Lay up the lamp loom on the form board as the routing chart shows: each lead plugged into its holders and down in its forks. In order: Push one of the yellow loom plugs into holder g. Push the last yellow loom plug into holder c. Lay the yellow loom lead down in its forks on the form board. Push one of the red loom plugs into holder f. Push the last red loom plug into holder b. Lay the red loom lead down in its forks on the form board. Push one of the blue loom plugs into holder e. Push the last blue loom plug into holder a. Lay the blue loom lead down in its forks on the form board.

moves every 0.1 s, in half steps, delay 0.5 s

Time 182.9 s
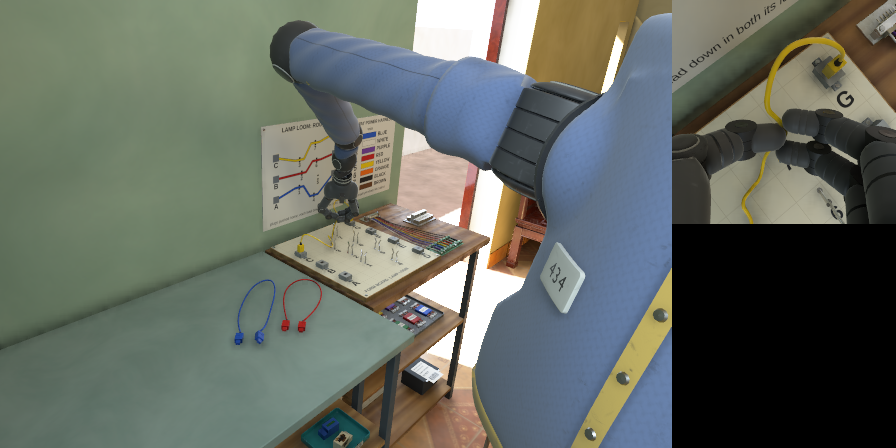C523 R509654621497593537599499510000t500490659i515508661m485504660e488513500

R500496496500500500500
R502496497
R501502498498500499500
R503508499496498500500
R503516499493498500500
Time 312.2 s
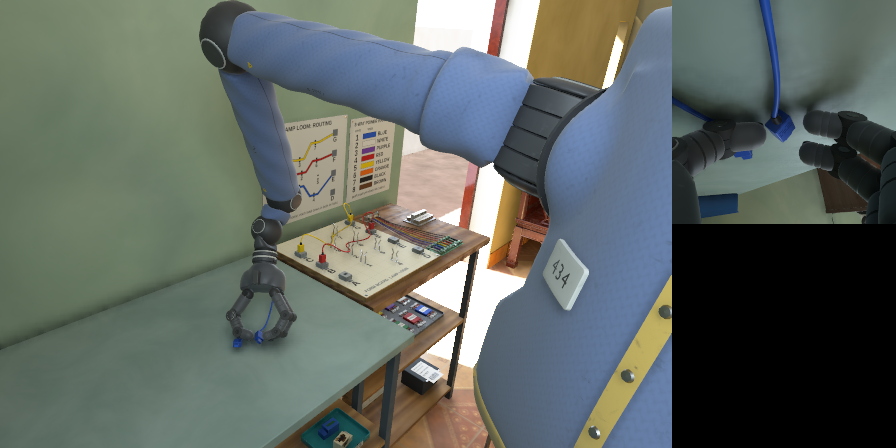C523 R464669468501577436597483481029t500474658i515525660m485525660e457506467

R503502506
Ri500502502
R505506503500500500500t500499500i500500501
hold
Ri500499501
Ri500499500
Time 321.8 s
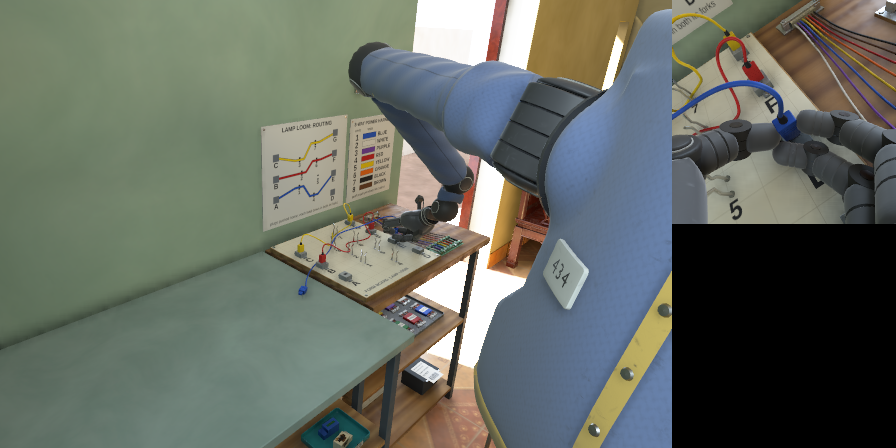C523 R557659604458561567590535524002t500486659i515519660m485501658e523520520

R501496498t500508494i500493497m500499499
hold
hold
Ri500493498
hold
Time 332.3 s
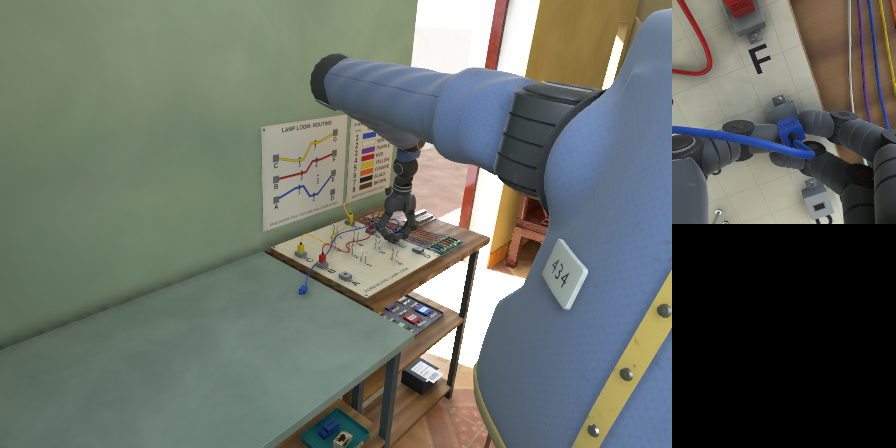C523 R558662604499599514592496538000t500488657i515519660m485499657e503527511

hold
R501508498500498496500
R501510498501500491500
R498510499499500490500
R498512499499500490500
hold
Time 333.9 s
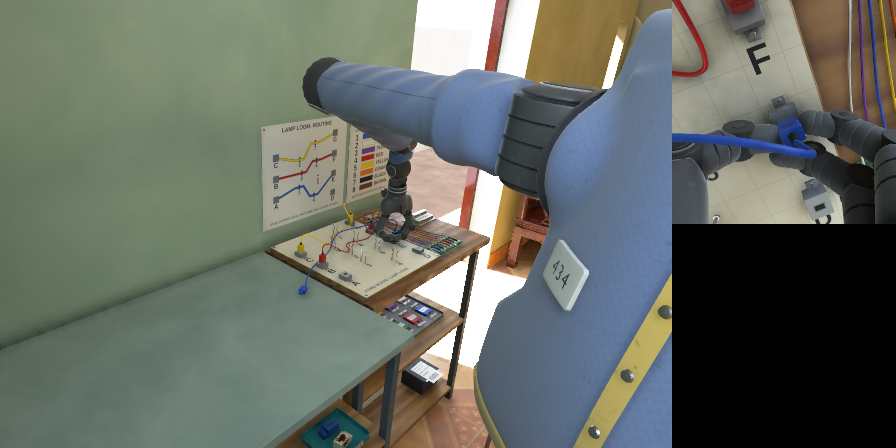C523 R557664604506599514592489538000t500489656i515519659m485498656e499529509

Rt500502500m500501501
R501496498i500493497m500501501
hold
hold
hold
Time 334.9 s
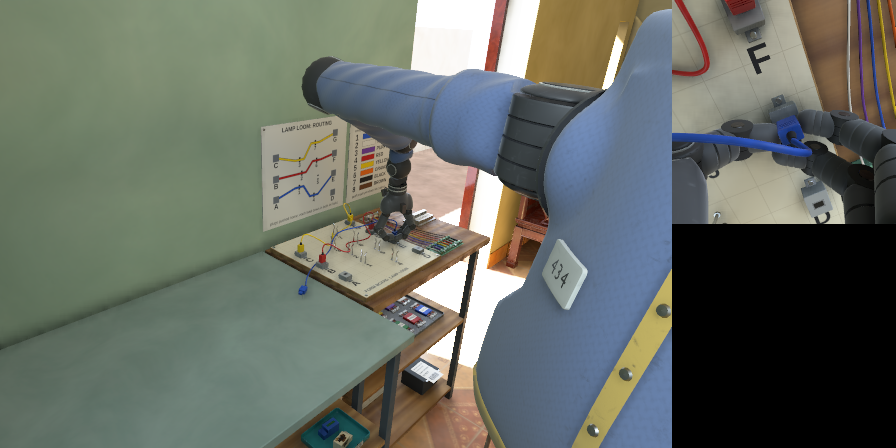C523 R557663604506599514592489538000t500487659i515519661m485501658e498529508

R503500499t500495500i500504499m500505500
Rt500490501i500508499m500516501
Rt500490501i500504499m500516501
Rt500491502i500499500m500513501
R502498497t500498501i500495500
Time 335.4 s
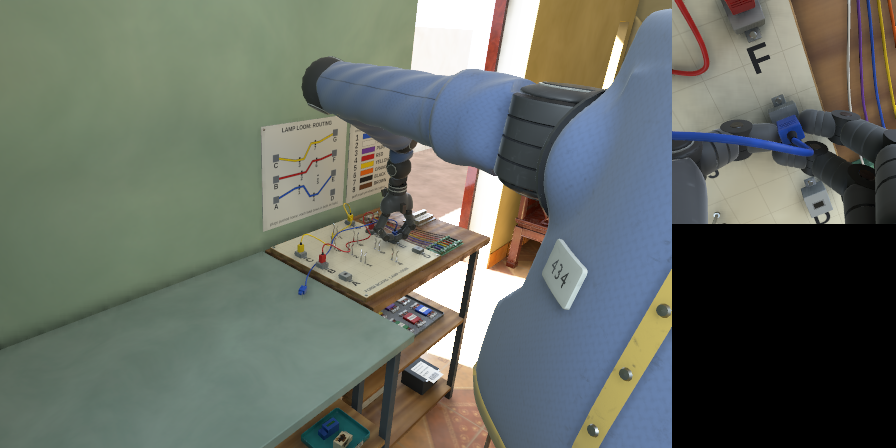C523 R557663604506599514592489538002t500486658i515521661m485501659e498529508

Rt500502500i500494500
R504496498
R504496500i500498500
R504494500t500501500
R503490499
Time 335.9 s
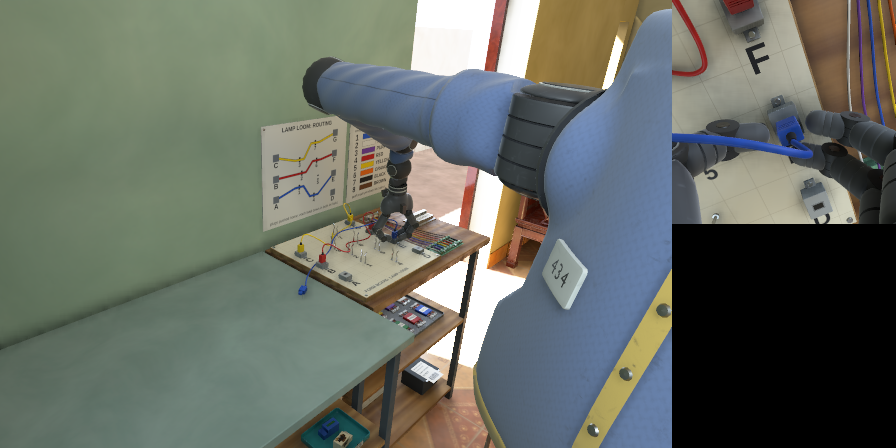C523 R558663604506599514592489538026t500474659i515526660m485519660e498529509

R502488497
R502488497
hold
hold
hold
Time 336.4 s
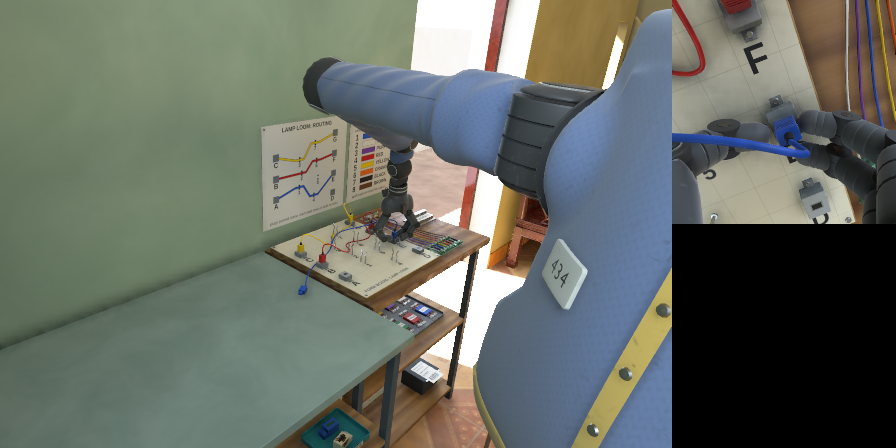C523 R558663604506599514592489538021t500477659i515521660m485520660e499529509

R505496499496498511500
R508496498495498520500
R510496499497500517500
hold
hold
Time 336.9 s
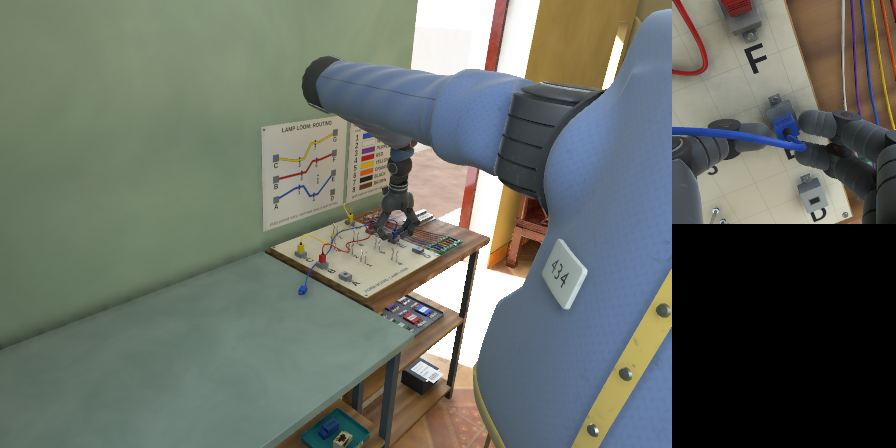C523 R558662604506599514592489538021t500477659i515521660m485520660e498528508

hold
Rt500504500i500496500m500496500
Rt500505500i500495500
Rt500505500i500495500m500495501
Rt500499500i500495500m500495501
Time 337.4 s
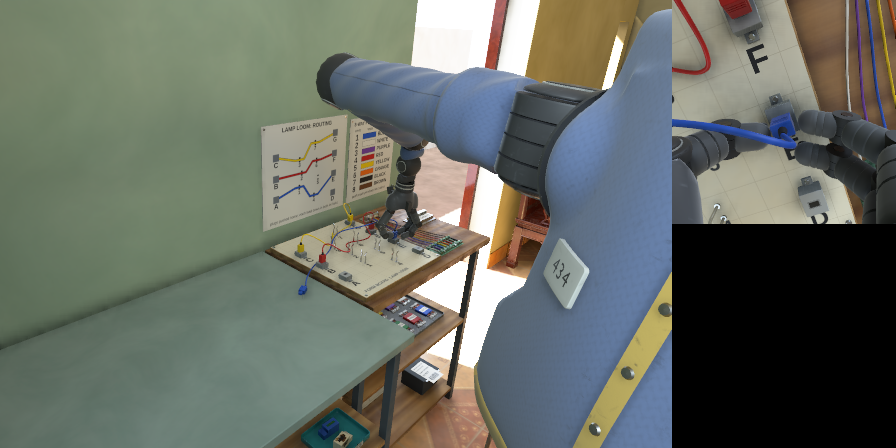C523 R558661604496599512592499539021t500477659i515521660m485521660e505527512

Ri500499500m500495500
Rm500494499
Rm500494499
Rm500495500
Rt500504498i500497498m500499499
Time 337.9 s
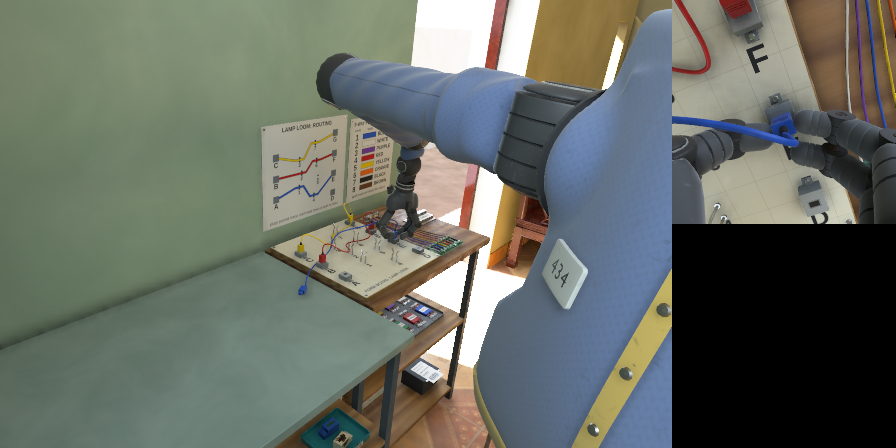C523 R559661604496599512592499539013t500481659i515516661m485515661e506527513

Rt500511495i500492496m500495497
Rt500515492i500488494m500492494
Rt500516491i500486493m500491494
Rt500516491i500484493m500493497
Ri500483492
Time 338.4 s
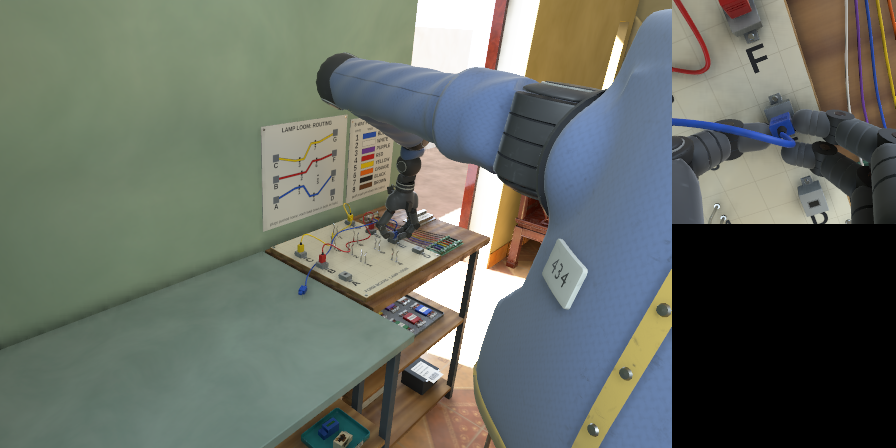C523 R559661604496599512592499539010t500480659i515516660m485508660e506527513

hold
hold
hold
hold
hold
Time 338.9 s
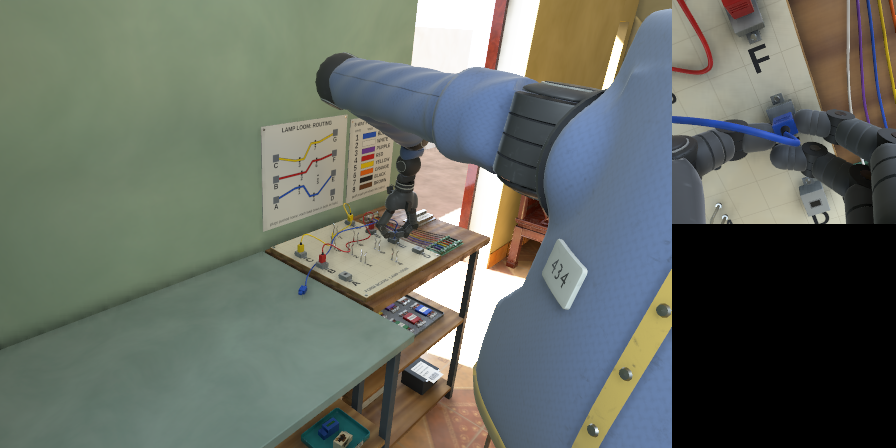C523 R558661604496599512592499539002t500483659i515517661m485498654e506526513

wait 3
R505502499
R505506499
R505508499
R504510500
R504510500
R505510499
hold
R505510499
hold
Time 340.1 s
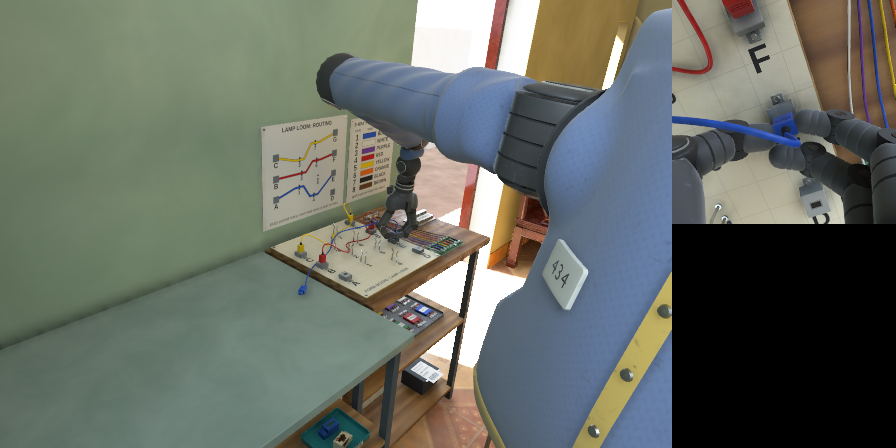C523 R558662604496599512592499539002t500483659i515517661m485498654e506527513

hold
R504500498t500508496i500491497
R504492498t500500501i500499500
R502492497t500498500i500501500m500502500
R505492496t500497499i500503500m500503500
R512488486504500505500t500496499i500504500m500505501
R521484475509500512500t500493499i500508499m500514502
R529472461515500518500t500493500i500506499m500518504
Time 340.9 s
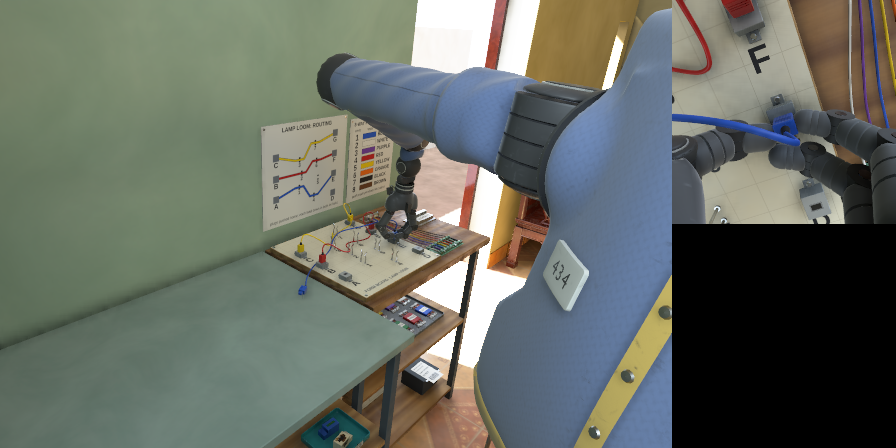C523 R558662604496599512592499539002t500483659i515516661m485498654e506527513

R533458450517500519500t500497500i500503499m500517504
R524444438513504517500m500512504
R510440434505506515500i500499500
R502460457501506510500
R502486485500502504500
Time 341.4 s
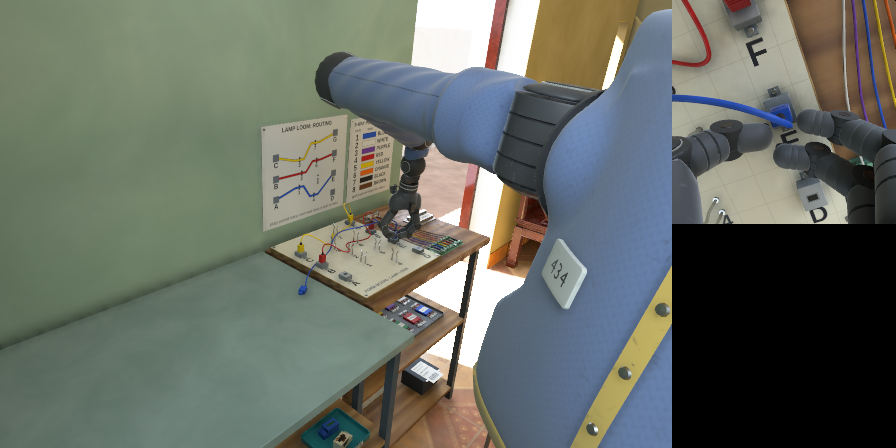C523 R561659601491598516592502539016t500476658i515522661m485508655e505524512

Rm500501500
hold
R502496497
hold
R500494496
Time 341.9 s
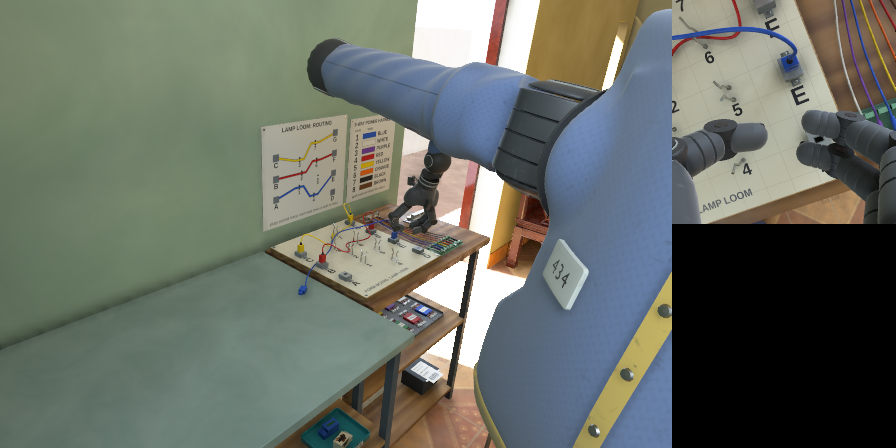C523 R564648588481595526593509536026t500475658i515524660m485522660e501519509

R500496496
R502496497
hold
hold
hold
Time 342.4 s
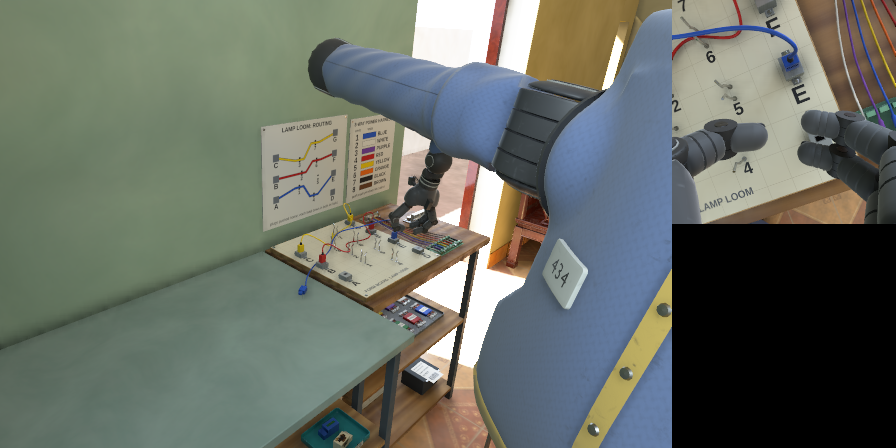C523 R565648588480595525593510536026t500475658i515523660m485523660e501519510

R494482478495508501500
R483466453489518503500
R467452428486528504500
R455448414481536505500
R442452409475542504500
R433462411472544505500
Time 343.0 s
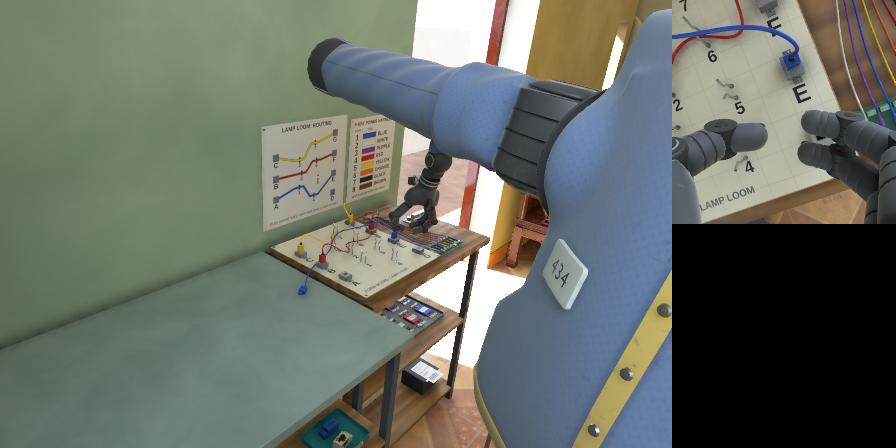C523 R564647586480595524593511534026t500475658i515523660m485523660e500519509

R421476416471546502500
R414486421470550499500
R406494423470550497500
R402498426471550495500
R401506436473546494500
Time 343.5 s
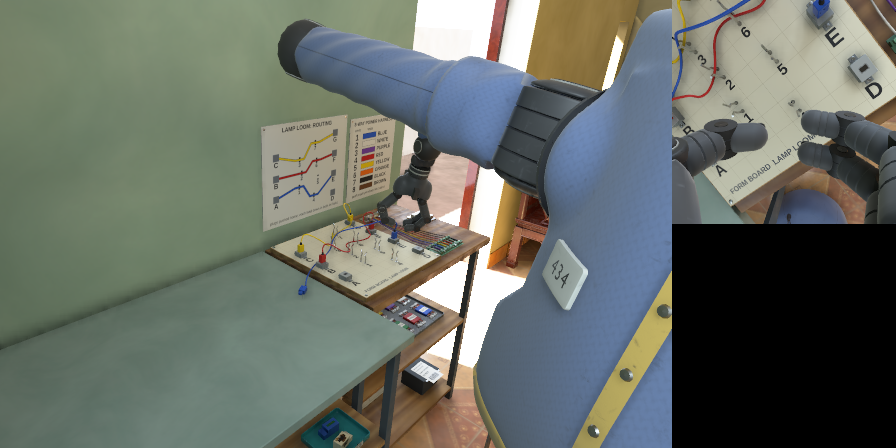C523 R550635564483598514598518498026t500475658i515523660m485523660e483509496

R401510448476542493500
R403518461479536493500
R406524471483530493500e481490473
R406530483488524493500e497482489
R405532492490520494500
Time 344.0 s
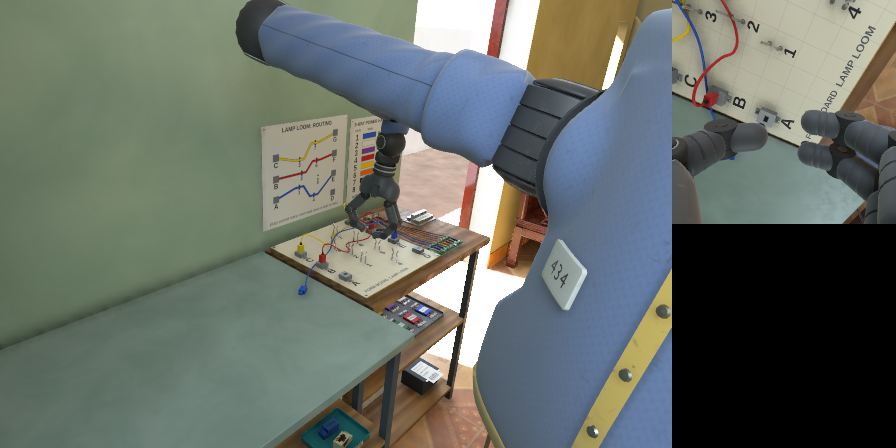C523 R525635545487599496587509451026t500475658i515523660m485523660e467501478

R406534495491518495500
R410534497493516496500
R424526496495514497500
R446518497497510498500
R476508498498506499500
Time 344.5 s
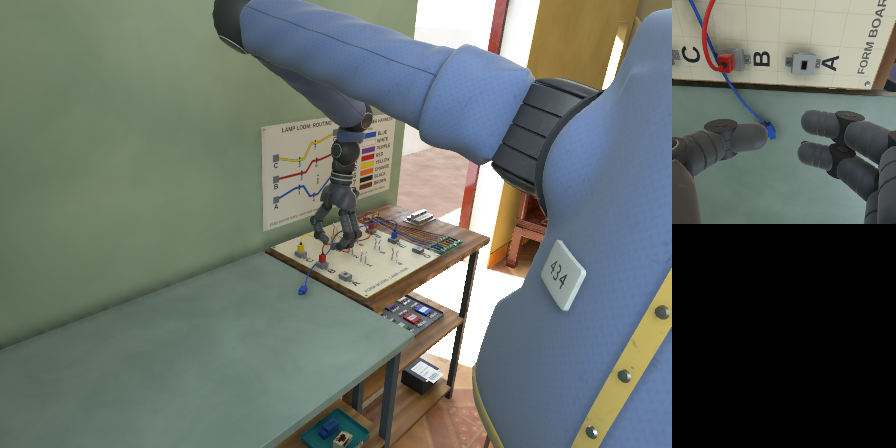C523 R498643538491598484570495429026t500475658i515523660m485523660e462497471

R497500498
hold
hold
hold
hold
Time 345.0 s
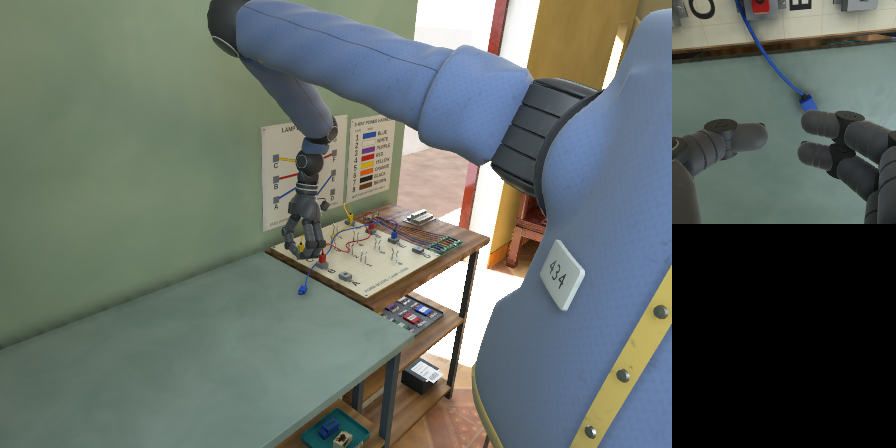C523 R481650537493598480561489422026t500475658i515523660m485523660e461499469

R502498501
hold
hold
hold
R506508490494500506500
R510522478487500511500
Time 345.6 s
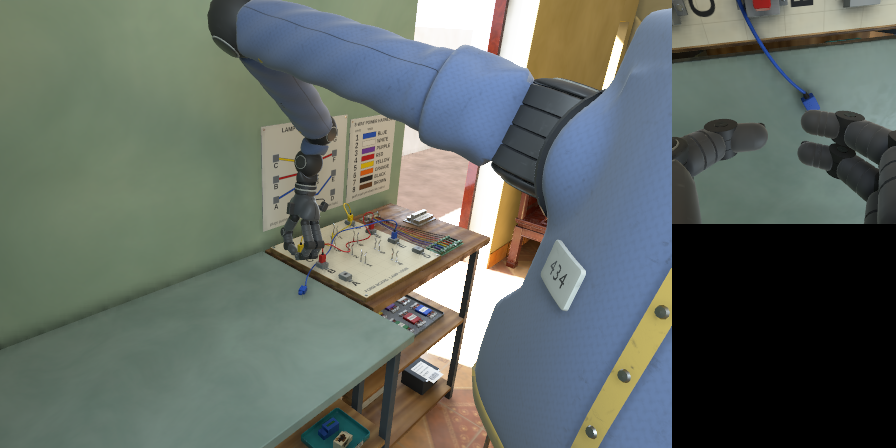C523 R481650538492598480561489422026t500475658i515523660m485523660e461499469

R516540468479502516500
R518552460475502520500
R517552462474502522500
R514546467477500519500e585534590
R509540475486500513500e579518575
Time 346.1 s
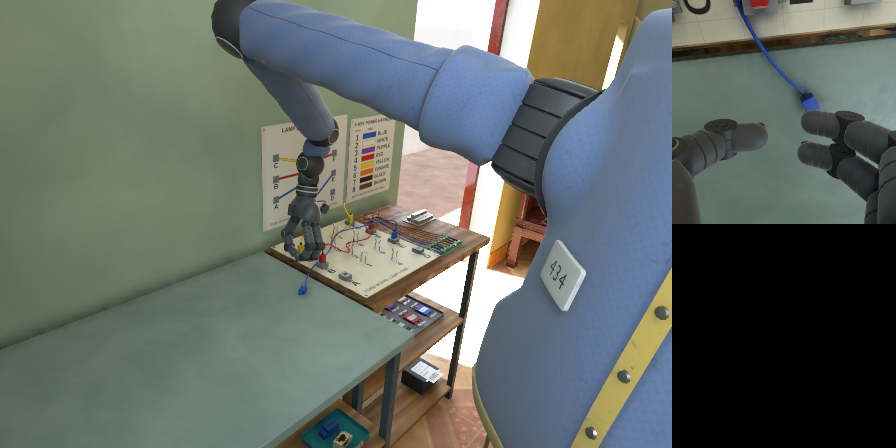C523 R482653535489596476562488422026t500475658i515523660m485523660e464500474

R504532484492502507500e557522553
R502522492e532528532
R502514497499500502500
R501506498
Rt500500501
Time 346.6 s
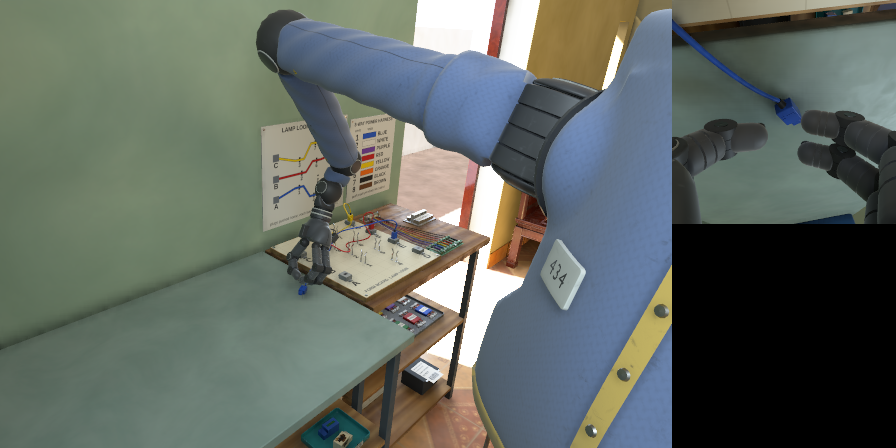C523 R484665527475587458563482425026t500475658i515523660m485523660e478507491

hold
hold
R502502497500494500500t500504501i500495501m500495500
R503500495500490500500
R503500495500492500500t500504501m500495500
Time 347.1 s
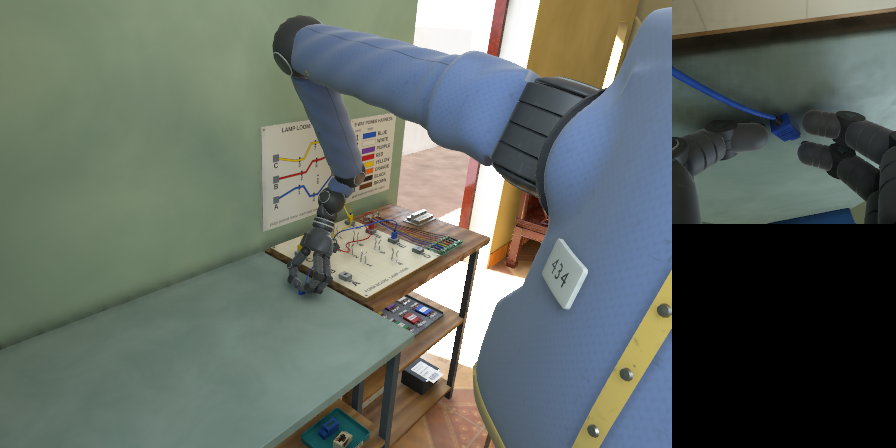C523 R484670526473586456563482425026t500475658i515524660m485523660e485510497

Rt500503500i500495500m500495500
Rt500503500i500495500m500495500
Rt500503500i500495500m500495500
Rt500503500i500495500m500495500
Rt500504500m500495500
Rt500504500i500495501m500495500
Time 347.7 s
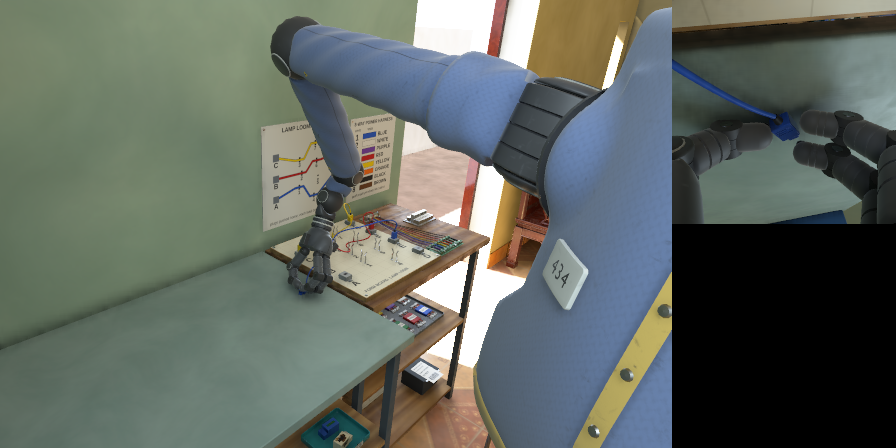C523 R485670525475586455566481428019t500479659i515522660m485519660e483510496

Rt500499499i500500501m500500499
Rt500501498i500497499m500499499
Rt500504497i500495498m500498498
Rt500506497i500494498m500496498
hold
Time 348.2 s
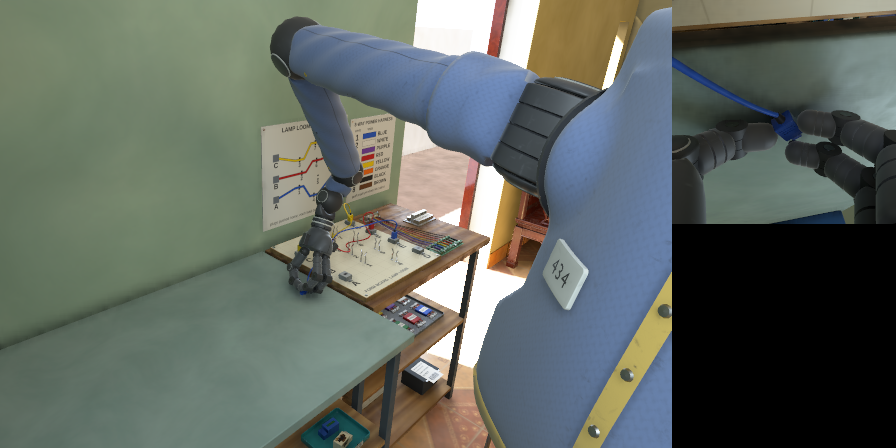C523 R485670525475586455566481428009t500484659i515520660m485511660e483510496

Rt500506497i500493498m500497499
Ri500492498
hold
hold
Rm500499500
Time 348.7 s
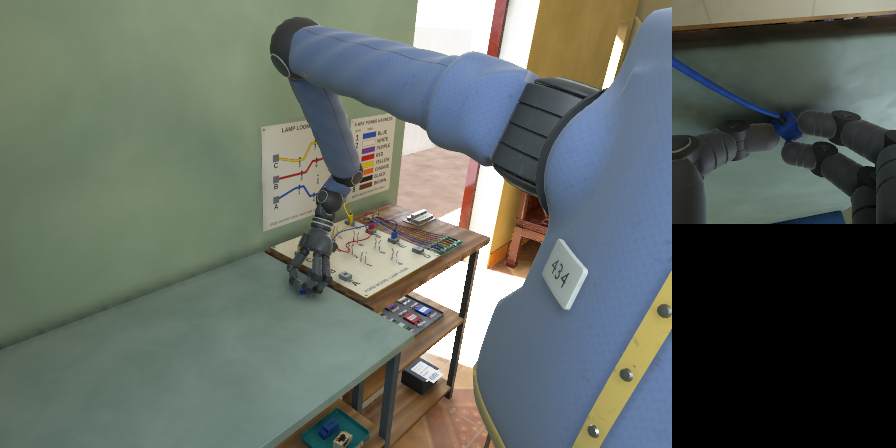C523 R485670525475586455567481428006t500485658i515520659m485508658e483510496

R501496498
R501488498
R503476499
R504462498t500504498i500493498m500501501
R502460497
R502468497
